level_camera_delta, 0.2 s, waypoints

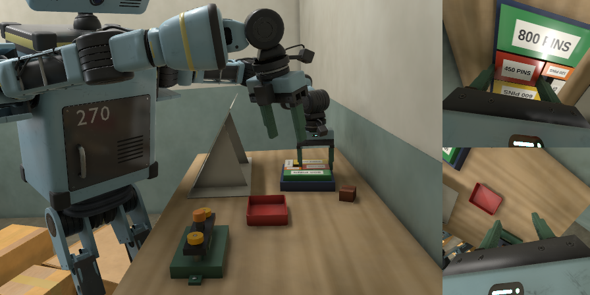R 120 155 713, 19 97 12, 64 -3 -77, 64. L 276 356 1106, 1 100 0, -98 1 21, 82. Base. Camera 1261, -2 24 97, 100 8 0

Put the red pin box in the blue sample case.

R500499500500500500500 L499500500501501501510 B500500500
